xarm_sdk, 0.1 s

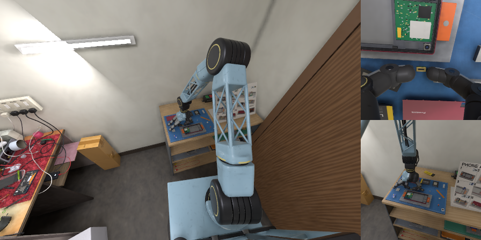R 680 79 16, 0 2 -100, -16 99 2, 16, tips 0 -21 158, 30 125 157, 0 19 160, -30 122 160. Camera 18 192 851, 65 -9 -75, -13 -99 0
arm.set_servo_cartesian([679.9, 79.1, 15.9, 178.8, -0.1, -170.6])
arm.set_gripper_position(90)
arm.move_thumb(0.0, -20.7, 158.1)
arm.move_index(30.3, 124.7, 156.7)
arm.move_middle(0.0, 18.7, 159.9)
arm.move_ring(-30.3, 121.7, 159.6)

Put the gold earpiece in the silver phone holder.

arm.set_servo_cartesian([679.8, 80.0, 12.7, 178.2, 0.0, -170.2])
arm.move_thumb(0.0, -20.6, 158.2)
arm.move_index(30.3, 124.3, 156.3)
arm.move_middle(0.0, 19.0, 160.0)
arm.move_ring(-30.3, 125.2, 156.5)
